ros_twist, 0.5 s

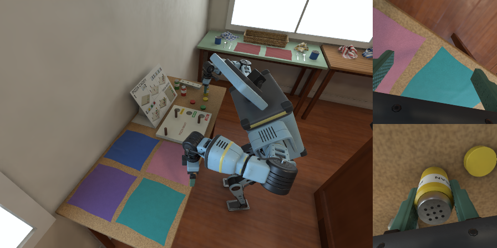R 308 -505 846, 0 1 -100, 35 94 1, 42. L 483 353 973, 0 0 -100, 0 100 0, 110. Base. Camera 546 836 1749, -5 -72 -69, -100 4 3

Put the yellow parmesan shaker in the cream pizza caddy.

right_twist: {linear: {x: 0.005, y: 0.003, z: 0.103}, angular: {x: 0.00, y: 0.00, z: 0.00}}
right_gripper: {position: 0.032}
left_twist: {linear: {x: 0.000, y: 0.000, z: 0.000}, angular: {x: 0.00, y: 0.00, z: 0.00}}
left_gripper: {position: 0.110}
cmd_vel: {linear: {x: 0.000, y: 0.000}, angular: {z: 0.000}}
